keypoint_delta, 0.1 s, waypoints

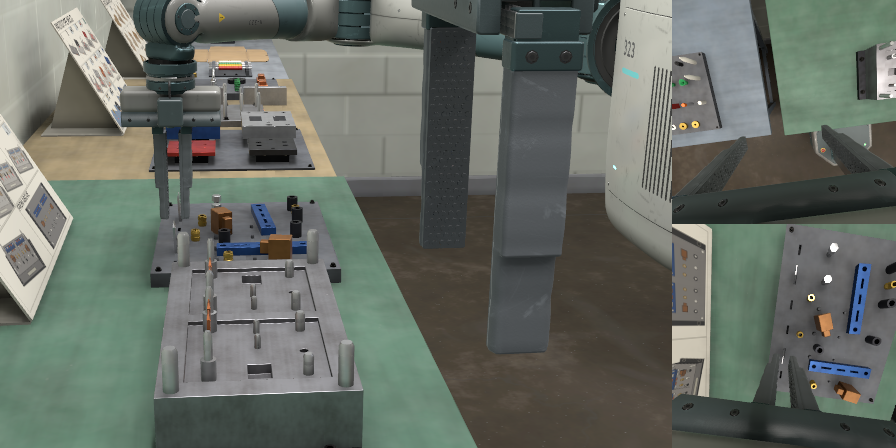R -215 374 1281, 0 100 0, 99 0 11, 16. L 70 158 445, 0 100 0, -12 0 99, 128. Base. Camera 435, 0 29 96, 100 -1 0

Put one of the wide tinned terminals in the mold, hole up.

R499525501502499498502499499 L500500500500500500500500500 B500500500
